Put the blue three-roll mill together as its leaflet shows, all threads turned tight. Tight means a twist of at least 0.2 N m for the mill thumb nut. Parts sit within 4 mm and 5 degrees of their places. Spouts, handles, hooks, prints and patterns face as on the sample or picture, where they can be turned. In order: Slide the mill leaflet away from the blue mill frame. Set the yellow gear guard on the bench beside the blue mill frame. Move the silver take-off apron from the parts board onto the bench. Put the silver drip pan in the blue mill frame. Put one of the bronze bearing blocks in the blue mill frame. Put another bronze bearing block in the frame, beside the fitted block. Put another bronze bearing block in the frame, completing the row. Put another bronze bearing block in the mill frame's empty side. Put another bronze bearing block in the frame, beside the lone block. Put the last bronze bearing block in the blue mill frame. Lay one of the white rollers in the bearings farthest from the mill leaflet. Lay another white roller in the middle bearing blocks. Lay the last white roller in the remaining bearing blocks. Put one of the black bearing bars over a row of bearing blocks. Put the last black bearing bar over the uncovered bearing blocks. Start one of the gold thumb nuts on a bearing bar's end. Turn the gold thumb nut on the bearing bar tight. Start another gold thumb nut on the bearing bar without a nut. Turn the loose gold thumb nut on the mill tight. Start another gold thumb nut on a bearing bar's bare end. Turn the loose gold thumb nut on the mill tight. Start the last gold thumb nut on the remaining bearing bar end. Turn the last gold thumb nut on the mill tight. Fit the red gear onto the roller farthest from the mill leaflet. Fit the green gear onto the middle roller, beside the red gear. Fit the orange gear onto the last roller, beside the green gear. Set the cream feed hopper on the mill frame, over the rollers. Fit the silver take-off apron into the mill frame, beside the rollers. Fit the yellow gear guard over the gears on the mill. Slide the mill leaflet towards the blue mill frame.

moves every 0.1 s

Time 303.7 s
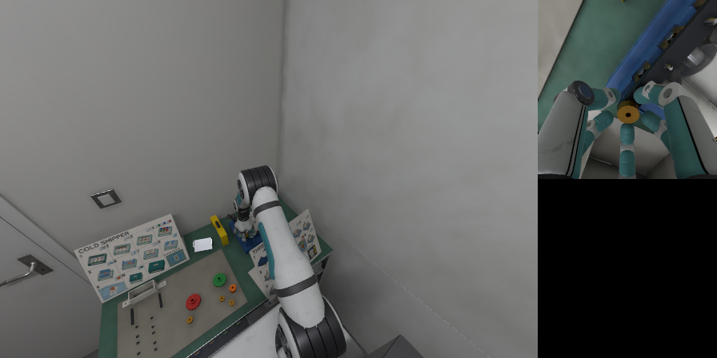C537 R468722409500600500592500538036t500474647i525492647m515521647r485521646l476492646e494580350

R501499500500448501500
R501499499500449500500
R501499499500448500500
R501499499500448500500
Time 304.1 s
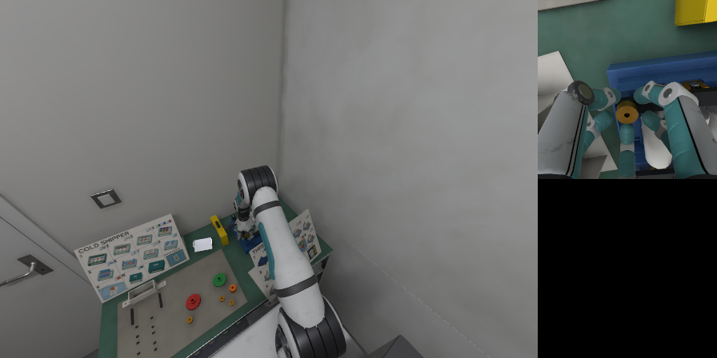C537 R468722409500600500537500593036t500474647i525492647m515521647r485521646l476492646e494580350

R501499500500449500500
R501499500500448500500
R501500499500448500500
R501500499500449500500
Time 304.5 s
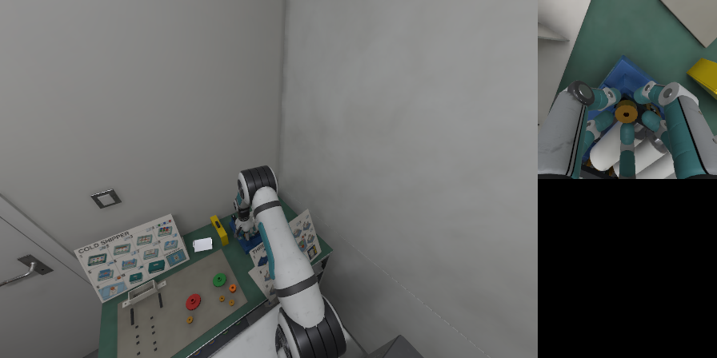C537 R468722409500600500460500592036t500474647i525492647m515521647r485521646l476492646e494581350

R501499499500449501500
R501499499500448501500
R501499500500448500500
R500499500500448500500
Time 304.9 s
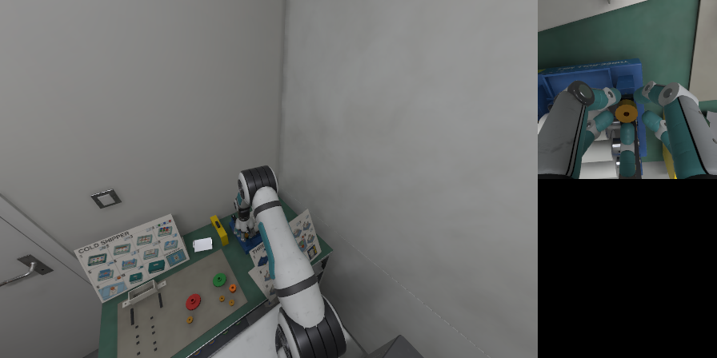C537 R468722410500600499406500535036t500474647i525492647m515521647r485521646l476492646e494581350

R500499499501448500500
R501499499501449500500
R501499499500449500500
R501499499500448500500
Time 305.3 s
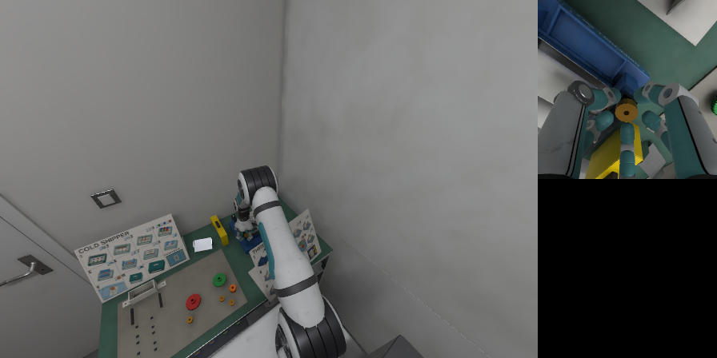C537 R468722409500600500405500467036t500474647i525492647m515521647r485521646l476492646e494581350

R501499499500448500500
R501499500500448501500
R501499500500448501500
R501499499501449500500
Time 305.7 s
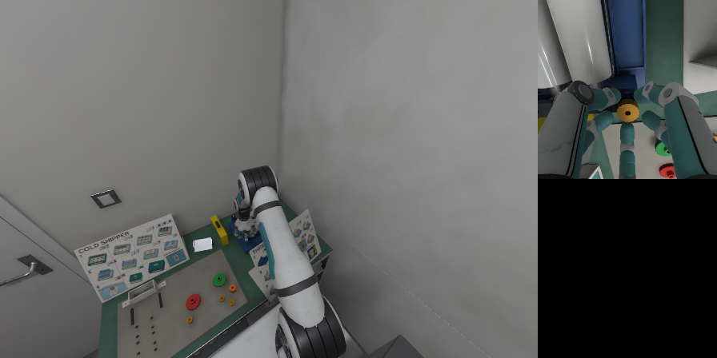C537 R468722409500600499467499406036t500474647i525492647m515521647r485521646l476492646e494581350

R501500499501449500500
R501500499500455500500
R501499500500475500500
R501499500500492500500
